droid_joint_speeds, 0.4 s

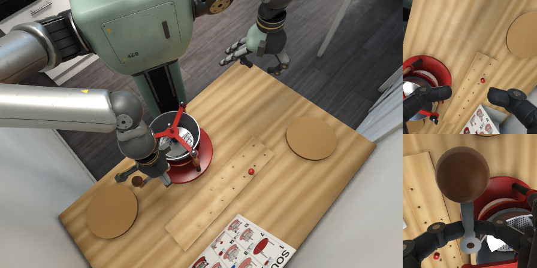R joints 122 25 -115 115 -70 23 -20, 461 -106 207, -2 -3 -100, -96 -29 3, 8, tips 0 -15 128, 23 78 145, 0 11 131, -23 79 145. L joints 159 54 -121 136 -84 46 29, 344 260 354, 0 0 -100, 71 70 0, 40, tips 0 29 129, 23 -102 129, 0 -28 130, -23 -102 129. Torso joints 778. Base. Camera 708 -19 873, -42 10 -90, 37 93 -7

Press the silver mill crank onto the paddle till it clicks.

[0.18, -0.09, 0.42, 0.44, -0.07, 0.23, 0.49, 1.00, 0.000, 0.000, 0.000, 0.000, 0.000, 0.000, 0.000, 0.000, 0.000, 0.000, 0.000, 0.000, 0.00, 0.00, 0.00, -0.01, 0.00, 0.00, 0.00, 0.68, 0.000, 0.000, 0.000, 0.000, 0.000, 0.000, 0.000, 0.000, 0.000, 0.000, 0.000, 0.000, -0.001, 0.000, 0.000, 0.000]
